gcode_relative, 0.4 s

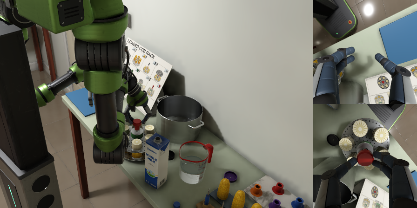R 385 -39 1022, 0 0 -100, -61 79 0, 35, tips 0 -27 145, 12 26 146, -12 24 147. L 363 242 1004, 0 0 -100, 64 77 0, 48, tips 0 33 145, 12 -32 146, -12 -32 147. Base. Camera -398 -859 1902, 61 55 -57, 69 -72 3

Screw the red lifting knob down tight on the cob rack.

T1 G91 G1 X-0.6 Y-0.2 Z0.9 A0.5 B0.5 C38.1 S42.2
T1 M100 (thumb) 0.0 -1.9 0.1
T1 M100 (index) 0.0 3.1 0.2
T1 M100 (middle) 0.0 5.0 0.1
T2 G91 G1 X-0.3 Y-0.4 Z0.2 A0.0 B0.0 C0.0 S47.7
